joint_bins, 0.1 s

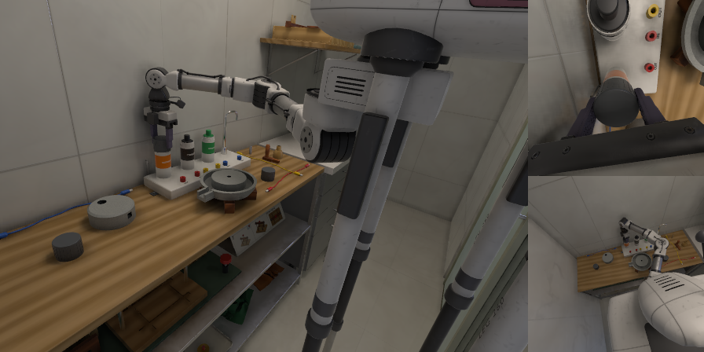R joints 38 96 -89 77 95 -92 122, 845 5 972, 0 0 -100, -99 -13 0, 58. Torso joints 661. Base. Camera 29 607 1325, 47 -77 -43, -82 -56 10

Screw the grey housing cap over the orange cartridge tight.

128 128 128 128 128 128 131 161 128 128 128 128
